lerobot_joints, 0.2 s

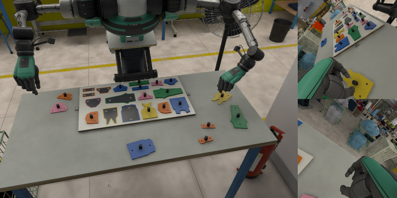R joints 107 101 -91 116 77 -60 23, 465 -450 175, 0 0 -100, 100 -8 0, 13, tips 15 27 125, 15 66 125, 7 44 74, -10 40 66, -21 39 60. L joints 98 78 -105 83 130 -67 -90, 469 399 38, 1 1 -100, -16 99 1, 13, tips 15 -27 125, 15 -67 125, 7 -43 74, -10 -40 66, -22 -39 59. Torso joints 196. Base. Camera 1261 -135 783, -72 14 -68, 19 98 0
{"right_j1.pos": 107.1, "right_j2.pos": 100.9, "right_j3.pos": -91.5, "right_j4.pos": 116.2, "right_j5.pos": 77.2, "right_j6.pos": -60.4, "right_j7.pos": 23.0, "right_grip.pos": 13, "right_thumb_x.pos": 14.8, "right_thumb_y.pos": 27.4, "right_thumb_z.pos": 124.7, "right_index_x.pos": 15.3, "right_index_y.pos": 66.1, "right_index_z.pos": 125.2, "right_middle_x.pos": 6.6, "right_middle_y.pos": 43.8, "right_middle_z.pos": 74.5, "right_ring_x.pos": -10.1, "right_ring_y.pos": 40.3, "right_ring_z.pos": 65.7, "right_little_x.pos": -21.5, "right_little_y.pos": 39.2, "right_little_z.pos": 59.6, "left_j1.pos": 97.7, "left_j2.pos": 77.9, "left_j3.pos": -104.9, "left_j4.pos": 83.1, "left_j5.pos": 130.3, "left_j6.pos": -67.1, "left_j7.pos": -89.7, "left_grip.pos": 14, "left_thumb_x.pos": 15.3, "left_thumb_y.pos": -26.9, "left_thumb_z.pos": 124.6, "left_index_x.pos": 15.0, "left_index_y.pos": -66.7, "left_index_z.pos": 125.2, "left_middle_x.pos": 6.6, "left_middle_y.pos": -43.3, "left_middle_z.pos": 73.8, "left_ring_x.pos": -9.7, "left_ring_y.pos": -40.2, "left_ring_z.pos": 65.6, "left_little_x.pos": -21.5, "left_little_y.pos": -39.4, "left_little_z.pos": 59.3, "t1.pos": 196.1, "forward.pos": 0.0, "left.pos": 0.0, "turn_left.pos": 0.0}

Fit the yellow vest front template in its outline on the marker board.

{"right_j1.pos": 107.1, "right_j2.pos": 100.9, "right_j3.pos": -91.5, "right_j4.pos": 116.2, "right_j5.pos": 77.2, "right_j6.pos": -60.4, "right_j7.pos": 23.0, "right_grip.pos": 13, "right_thumb_x.pos": 14.9, "right_thumb_y.pos": 26.9, "right_thumb_z.pos": 124.7, "right_index_x.pos": 15.2, "right_index_y.pos": 65.9, "right_index_z.pos": 125.1, "right_middle_x.pos": 6.1, "right_middle_y.pos": 44.1, "right_middle_z.pos": 74.4, "right_ring_x.pos": -10.2, "right_ring_y.pos": 40.3, "right_ring_z.pos": 65.6, "right_little_x.pos": -20.7, "right_little_y.pos": 39.2, "right_little_z.pos": 58.8, "left_j1.pos": 96.3, "left_j2.pos": 77.4, "left_j3.pos": -105.1, "left_j4.pos": 82.8, "left_j5.pos": 130.6, "left_j6.pos": -65.7, "left_j7.pos": -90.5, "left_grip.pos": 7, "left_thumb_x.pos": 15.3, "left_thumb_y.pos": -32.9, "left_thumb_z.pos": 124.5, "left_index_x.pos": 15.0, "left_index_y.pos": -62.7, "left_index_z.pos": 125.2, "left_middle_x.pos": 6.6, "left_middle_y.pos": -43.4, "left_middle_z.pos": 74.1, "left_ring_x.pos": -9.8, "left_ring_y.pos": -40.2, "left_ring_z.pos": 65.3, "left_little_x.pos": -21.3, "left_little_y.pos": -39.4, "left_little_z.pos": 58.7, "t1.pos": 196.1, "forward.pos": 0.0, "left.pos": -0.1, "turn_left.pos": 0.0}
